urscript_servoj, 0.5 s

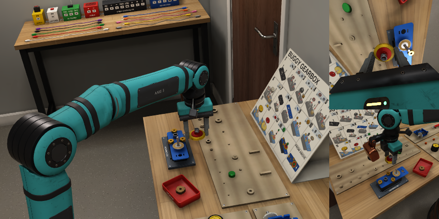R joints 18 3 100 0 77 -47, 656 -198 106, 0 0 -100, -49 87 0, 54. Camera -428 -597 928, 77 36 -53, 37 -93 -10
servoj([0.3197, 0.0570, 1.7388, -0.0021, 1.3389, -0.8278])
rq_move(129)

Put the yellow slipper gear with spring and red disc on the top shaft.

servoj([0.2337, -0.0132, 1.7938, 0.0017, 1.3577, -0.7420])
rq_move(152)
